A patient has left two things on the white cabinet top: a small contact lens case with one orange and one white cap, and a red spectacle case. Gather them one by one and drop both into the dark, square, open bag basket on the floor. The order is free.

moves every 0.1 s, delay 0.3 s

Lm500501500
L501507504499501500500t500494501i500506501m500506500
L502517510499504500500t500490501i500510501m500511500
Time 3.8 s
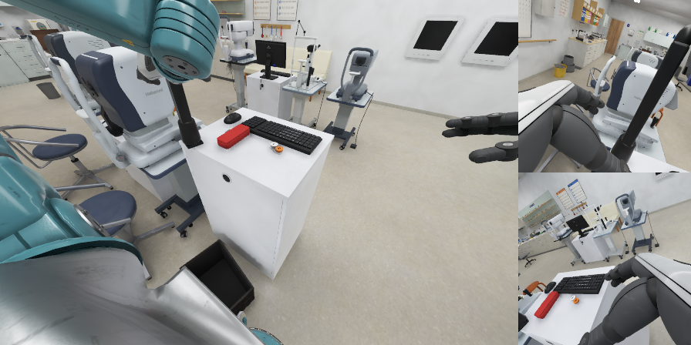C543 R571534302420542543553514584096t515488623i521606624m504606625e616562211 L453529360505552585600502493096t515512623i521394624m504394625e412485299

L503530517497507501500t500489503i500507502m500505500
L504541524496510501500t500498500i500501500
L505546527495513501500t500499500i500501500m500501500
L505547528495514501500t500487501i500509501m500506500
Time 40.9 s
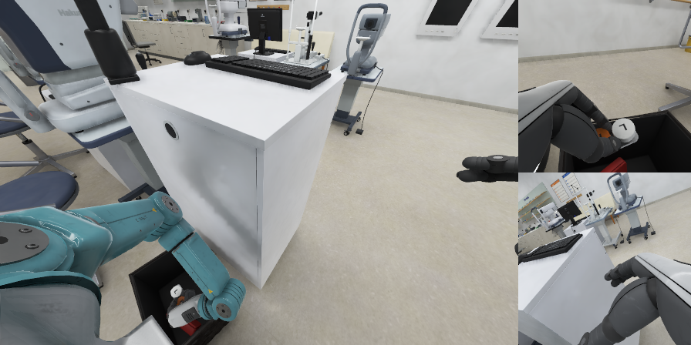C543 R550531273420542544553514584096t515488623i521606624m504606625e614558194 L434667282450572548569501572002t515467624i516445625m506456565e434593310

hold
hold
L492509503499501500500
L482520507498501499500
L473532511498501498500
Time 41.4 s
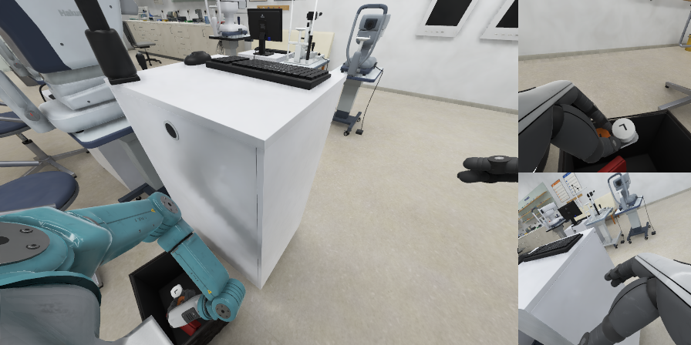C543 R550531273420542543553514584096t515488623i521606624m504606625e614558194 L435667282450572549569500572002t515467624i516445625m506456565e434594310

L471541514497502497500i501506498
L471547513496503497500t500494499i501508498m500500499
L475550511496503497500t500493498i501509497
L480552508497502496500t501491498i502510497m500500498
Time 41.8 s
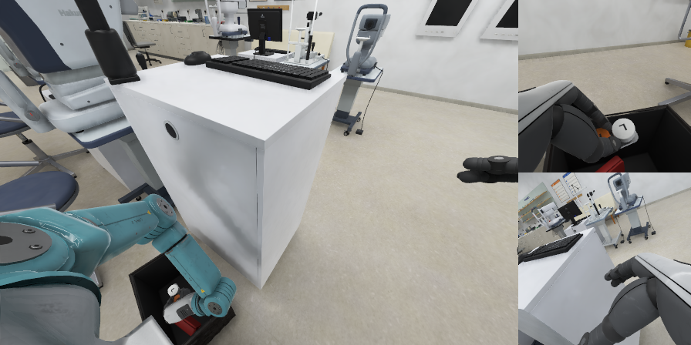C543 R550531273420542543553514584096t515488623i521606624m504606625e614558194 L427677286452574548571500571002t515467624i516445625m506456565e431594309

L485553506497502496500t501489497i502511496
L491549504497502497500t501488496i502512495
L495543503498502497500
L497534502498501498500m500499500
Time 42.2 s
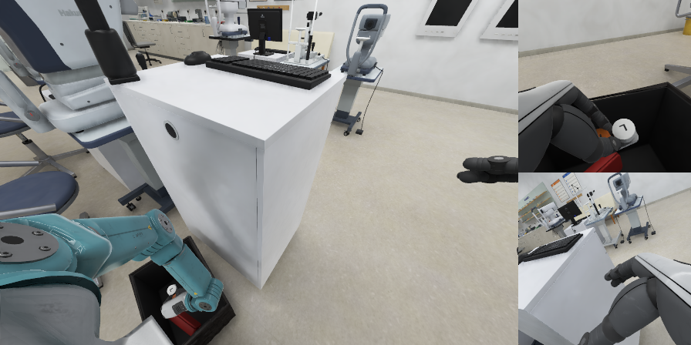C543 R550531273420542543553514584096t515488623i521606624m504606625e614558194 L417699290457578545573501569002t515467624i517446625m506455564e431600302

L498525501499501499500
L499513501
L499504501
Lt501491498i502509497
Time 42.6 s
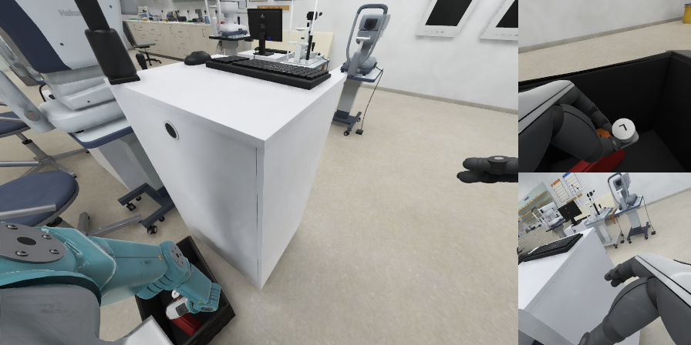C543 R550531273420542543553514584096t515488623i521606624m504606625e614558194 L415716291460581543574501567002t515467624i516446625m507455563e440610286

Lt500495499i501506498
Lt500496499i500504499m500501500
Lm500501501
hold
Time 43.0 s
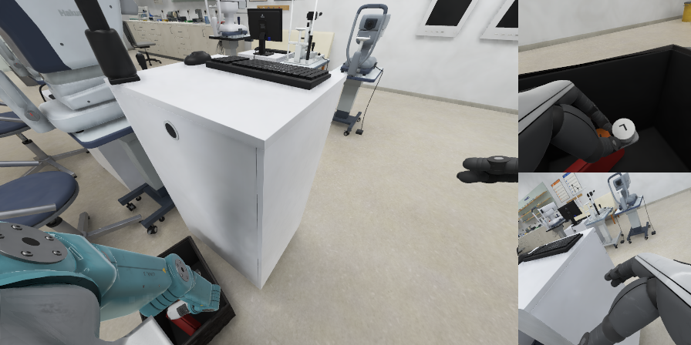C543 R550531273420542543553514584096t515488623i521606624m504606625e614558194 L415718291461581543575501567002t515467624i517446625m507455563e444612279

Lm500500501
L500499500t500498500i500502500
L500497500t500501500i500499500m500500499
L500495500
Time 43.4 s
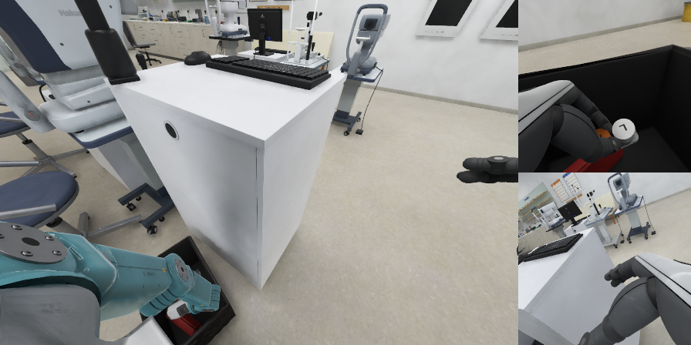C543 R550531273420542543553514584096t515488623i521606624m504606625e614558194 L415718291461581543575501567003t515468624i516445625m507456564e444612279

L500494500t500502500i500498500
L500487500t500503500i499497500
L500477501t500505500i499494500m500500501
L500465502t500510500i499486500m500502503
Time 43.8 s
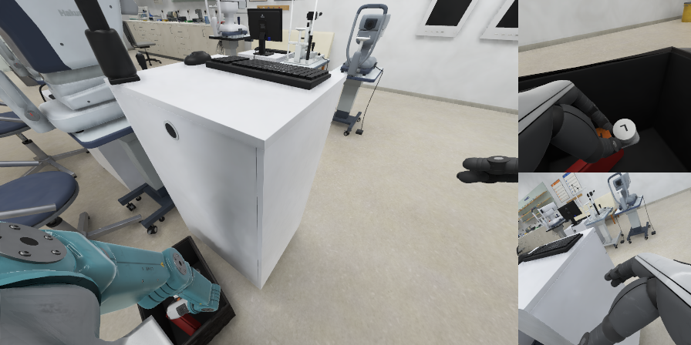C543 R550531273420542543553514584096t515488623i521606624m504606625e614558194 L415717291461581543575501567004t515469624i516444625m507455563e442611282

L501454503t500514500i499482500m500501507
L503449505501500501500t500517500i500481500m500500505
L506449508502500502500t500518500i500482500m500500506e483471532
L508451512503500503500t500518500i500483500m500500505
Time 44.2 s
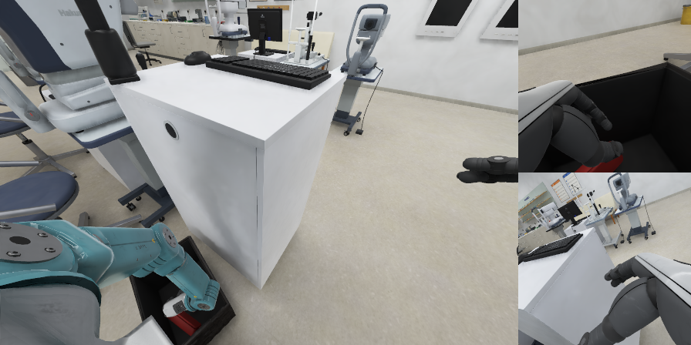C543 R550531273420542543553514584096t515488623i521606624m504606625e614558194 L415705291461581544575501566016t515476624i515434626m507457565e434605295

L510452515503500503500t500517500i500483500
L512453517504500504500t500515499i500486499
L513455519504500504500t500511499i500486498
L513460519504500504500
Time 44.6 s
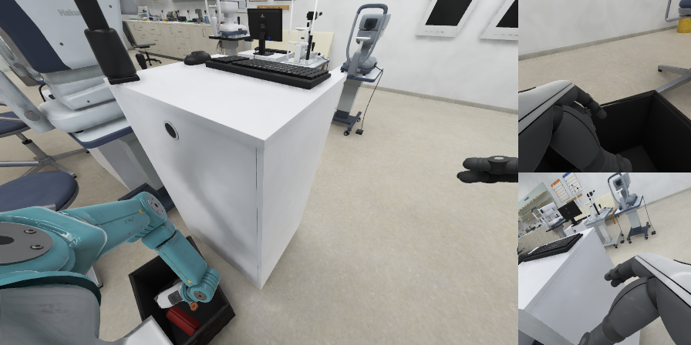C543 R550531273420542543553514584096t515488623i521606624m504606625e614558194 L417684295459579546575500566049t515498625i515411626m507457573e425592309

L512465519504500503500
L511472516
L509480513502500502500
L505489507
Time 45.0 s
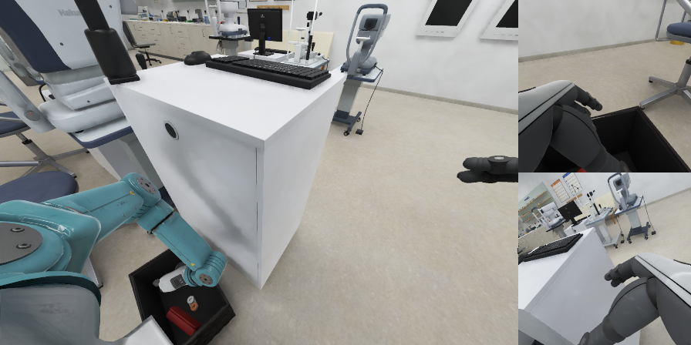C543 R550531273420542543553514584096t515488623i521606624m504606625e614558194 L423665303456574551575499566070t515511623i515395624m507457574e422583316

L502496502
L500499501
hold
hold
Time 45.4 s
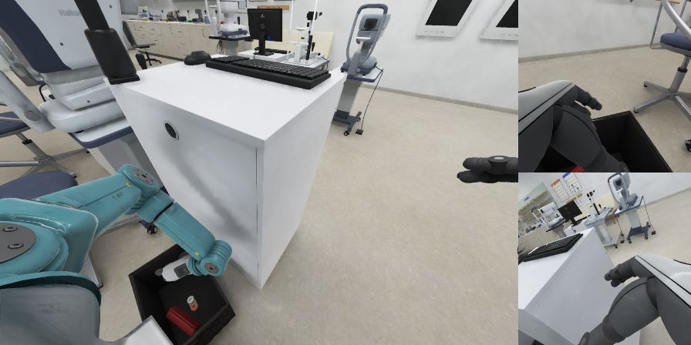C543 R550531273420542543553514584096t515488623i521606624m504606625e614558194 L425658307455572552575499566071t515512623i515394624m507457574e421579319

hold
hold
hold
hold
hold
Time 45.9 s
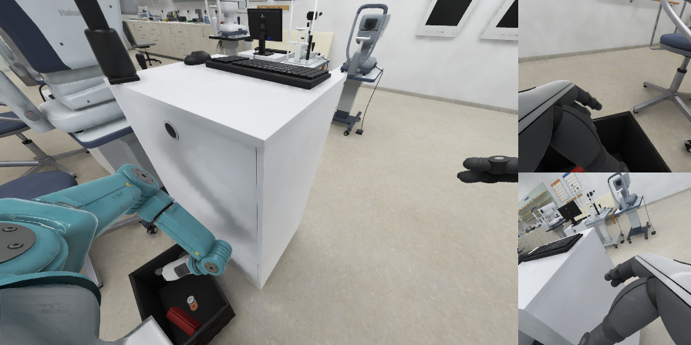C543 R550531273420542543553514584096t515488623i521606624m504606625e614558194 L425658308454572552575499566071t515512623i515394624m507457574e421578319

hold
hold
hold
hold
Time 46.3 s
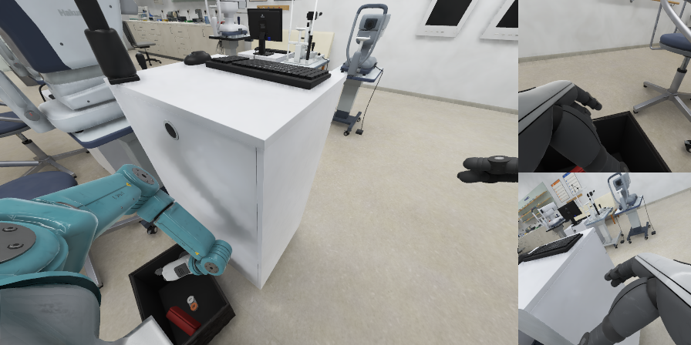C543 R550531273420542543553514584096t515488623i521606624m504606625e614558194 L425658308454572552575499566071t515512623i515394624m507457574e422579319

hold
hold
hold
hold
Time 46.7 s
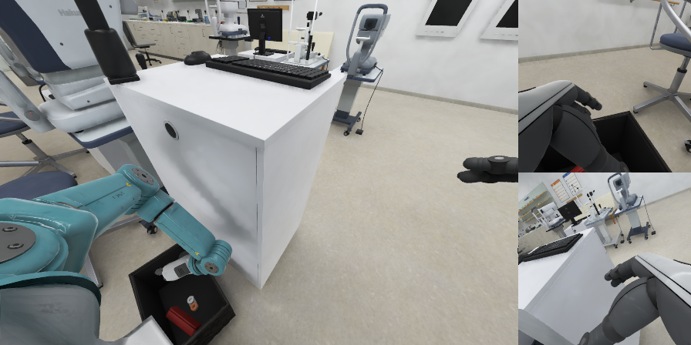C543 R550531273420542543553514584096t515488623i521606624m504606625e614558194 L425658308454572552575499566071t515512623i515394624m507457574e422579319

done
